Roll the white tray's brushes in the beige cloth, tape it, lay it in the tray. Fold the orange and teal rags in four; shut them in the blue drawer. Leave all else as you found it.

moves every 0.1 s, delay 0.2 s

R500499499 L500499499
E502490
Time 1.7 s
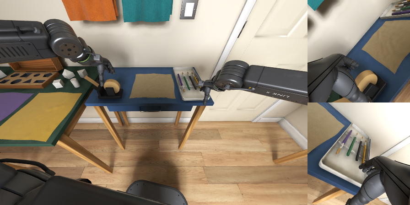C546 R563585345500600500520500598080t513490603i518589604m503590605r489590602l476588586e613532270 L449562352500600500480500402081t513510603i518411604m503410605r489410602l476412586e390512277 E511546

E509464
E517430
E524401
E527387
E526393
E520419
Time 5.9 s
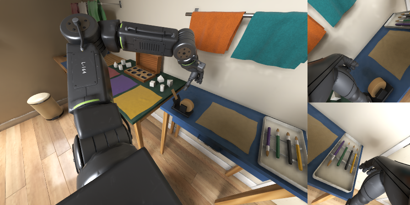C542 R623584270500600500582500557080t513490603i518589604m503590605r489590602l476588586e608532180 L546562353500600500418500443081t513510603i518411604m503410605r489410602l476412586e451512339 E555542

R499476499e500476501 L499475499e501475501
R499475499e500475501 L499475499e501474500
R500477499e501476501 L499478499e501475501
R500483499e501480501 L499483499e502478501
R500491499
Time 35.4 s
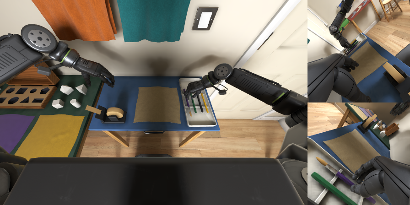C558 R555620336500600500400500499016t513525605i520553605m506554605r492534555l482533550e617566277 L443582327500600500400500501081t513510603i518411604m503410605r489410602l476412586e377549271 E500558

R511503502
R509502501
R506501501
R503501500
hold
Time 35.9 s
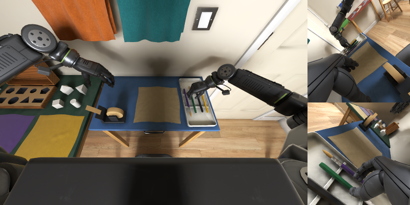C558 R559622337500600500400500499020t513523605i520555605m506556605r492533555l482533550e617566276 L443582327500600500400500501081t513510603i518411604m503410605r489410602l476412586e377549271 E500558

hold
hold
R500501499
R500503499
R500506499
R500508499
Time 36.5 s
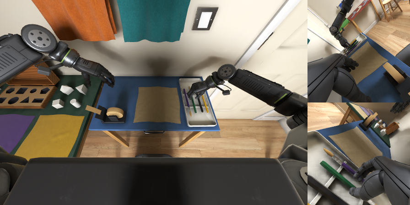C558 R560623337500600500400500499020t513523605i520555605m506556605r492533555l482533550e617566276 L443582327500600500400500501081t513510603i518411604m503410605r489410602l476412586e377549271 E500558

R500509499
R500509499
R500506499
R500504499
hold
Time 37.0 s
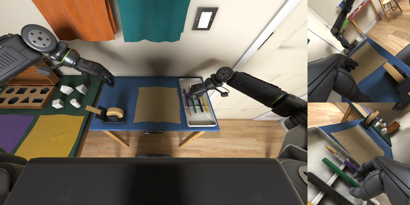C558 R560626337500600500400500499019t513523605i520555605m506555605r492533555l482533550e617568276 L443582327500600500400500501081t513510603i518411604m503410605r489410602l476412586e377549271 E500558

hold
Rm499501500
hold
hold
Rt500504500i500498500m500497500
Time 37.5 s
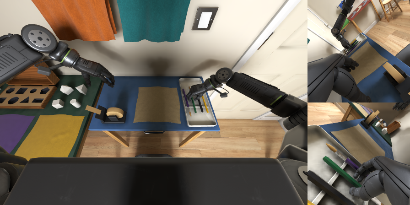C558 R560627337500600500400500499020t513523605i520555605m505556605r492533555l482533550e617568276 L443582327500600500400500501081t513510603i518411604m503410605r489410602l476412586e377549271 E500558

Rt500506500i500496500m500496500
Ri500496500m500496500
Rt500506500i500496500m500495500
Rt500506500i500496500m500495500
Rt500501499i500499500
Rt500505498i500498499m500499499l500500499
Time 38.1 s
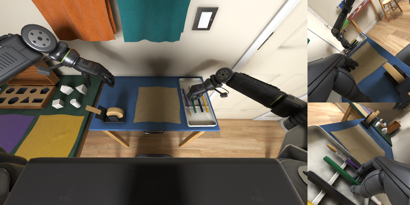C558 R560627337500600500400500499010t513529605i520551605m505551606r492533555l482533550e617568276 L443582327500600500400500501081t513510603i518411604m503410605r489410602l476412586e377549271 E500558

Rt501510496i499497498m500497498r500500498l501500498
Rt501512497i499496499
Rt501510497i499496499r500500497l501500498
Rm500496498l501500498
Ri499495498r500500498
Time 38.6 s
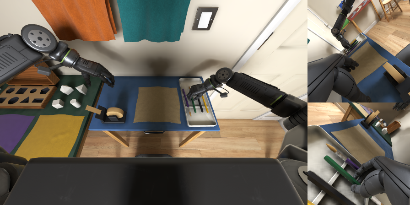C558 R560627337500600500400500499008t513530605i520551605m505551605r492533554l483533549e617568276 L443582327500600500400500501081t513510603i518411604m503410605r489410602l476412586e377549271 E500558

Rr500500498l500500498
hold
R500499499r500500498l500500498
R500494499
R499487499r500500498l500500498
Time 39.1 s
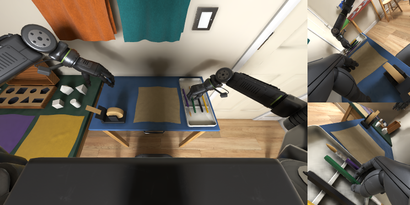C558 R560627337500600500400500499008t513530604i520551605m505551605r492533551l483533546e617568276 L443582327500600500400500501081t513510603i518411604m503410605r489410602l476412586e377549271 E500558

R497479499
R492475498
R483477496r499501499l500501499
R474482494
R467488493e493498512
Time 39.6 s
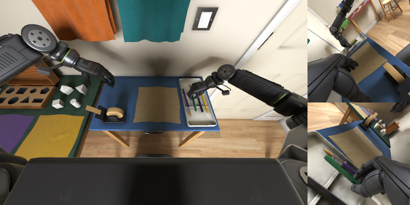C558 R558620337500600500400500499008t513530604i520551605m505551605r492533549l482533544e617566276 L443582327500600500400500501081t513510603i518411604m503410605r489410602l476412586e377549271 E500558

R463493493
R462497493r500501499l500501500
R462499493500501501500
R463500493500502500500
R462500494500502500500
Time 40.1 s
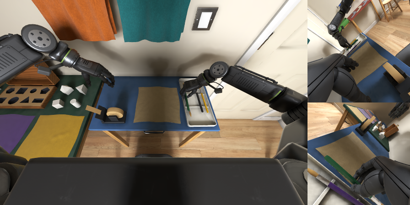C558 R544616335500600500400500500008t513530604i520551605m505551605r492534548l482534543e614566282 L443582327500600500400500501081t513510603i518411604m503410605r489410602l476412586e377549271 E500558

R462501494500502500500
R462502494500502501500
R462502494501502501500
R463503494501502501500e480505518
R464506495e479505518
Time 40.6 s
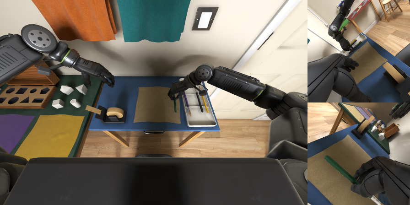C558 R527617333500600500400500503008t513530604i520551605m505551605r492535547l482535543e607569289 L444582327500600500400500501081t513510603i518411604m503410605r489410602l476412586e378549271 E500558

R466510495500501500500
R472514496
R478516496
R486514497
R491510497
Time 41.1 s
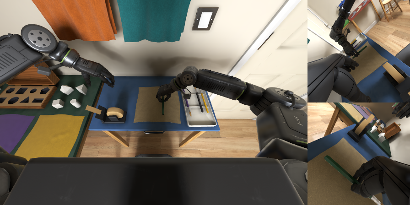C558 R512622331501600500400501504008t513530604i520551605m505551605r492535547l482535543e599573295 L444582327500600500400500501081t513510603i518411604m503410605r489410602l476412586e378549271 E500558

R496505499
hold
R500500499
hold
hold
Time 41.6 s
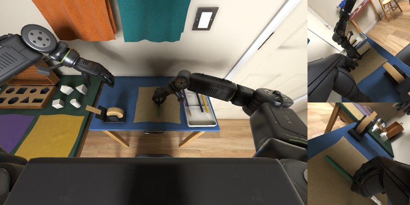C558 R509624331500600500400500504008t513530604i520551605m505551605r492535547l482535543e597574296 L444582327500600500400500501081t513510603i518411604m503410605r489410602l476412586e378549271 E500558

R501501499
R501503500
R501505501
R500506502
R500507502
R501507502
R501505501
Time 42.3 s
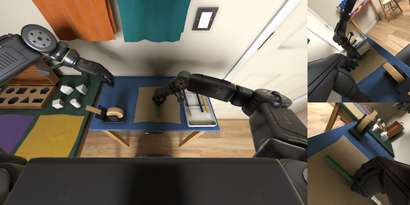C558 R509626331500600500400500504008t513530604i520551605m505551605r492535547l482535543e596575296 L444582327500600500400500501081t513510603i518411604m503410605r489410602l476412586e378549271 E500558

R501503501t500508497i500496499m500495498r500501499
hold
hold
hold
Rt500506498i499497499m499496498
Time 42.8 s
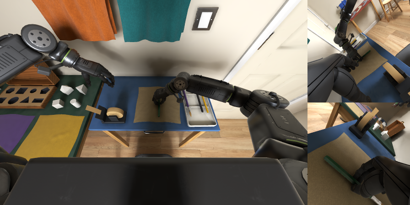C558 R509628332500600500400500504008t513530604i520551605m505551605r492536547l482535543e596576296 L444582327500600500400500501081t513510603i518411604m503410605r489410602l476412586e378549271 E500558

Rt500502500i500499500m500499500
Rt500499500i500501500m500501500
Rt500499500i500502500m500502500
Rt500499500i500502500m500502500
Rt500498500i500503500m500503500
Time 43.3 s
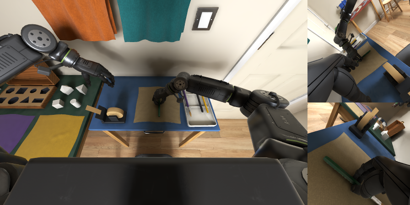C558 R509628332500600500400500504011t513528605i520552605m505552605r492536547l482535543e596576296 L444582327500600500400500501081t513510603i518411604m503410605r489410602l476412586e378549271 E500558

Rt500497500
Rt500496500r500500503l500500501
Rr500499503l500498504
Rr500498506l500499504
Rr500500504l500499502
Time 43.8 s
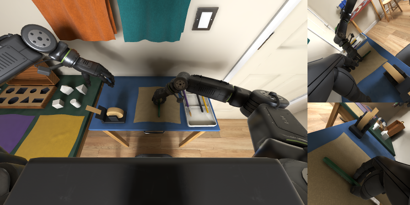C558 R509628332500600500400500504017t512525605i520555605m505555605r492535548l482535544e596576296 L444582327500600500400500501081t513510603i518411604m503410605r489410602l476412586e378549271 E500558

Rr500500502l500500501
Rr500500502l500500501
Rl500500502
hold
Rr500500502l501499502
R500498499
R500491499l501500501
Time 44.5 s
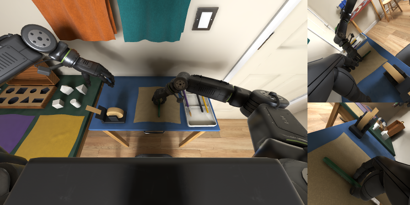C558 R509628332500600500400500504018t512524605i520555605m505555605r492534554l482533549e596576296 L444582327500600500400500501081t513510603i518411604m503410605r489410602l476412586e378549271 E500558

R502483499
R511475500
R521472500
R535476502
R546483503
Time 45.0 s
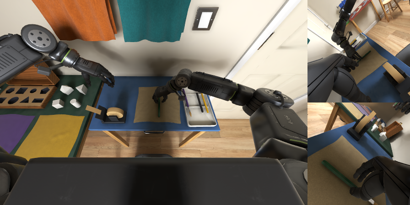C558 R512621332500600500400500504018t512524605i520555605m505555605r492534555l482533550e599573295 L444582327500600500400500501081t513510603i518411604m503410605r489410602l476412586e378549271 E500558

R553491505500499500500
R555496505e527490476
R555499505500498500500e524489477
R555500505500498500500
R555500505500497500500
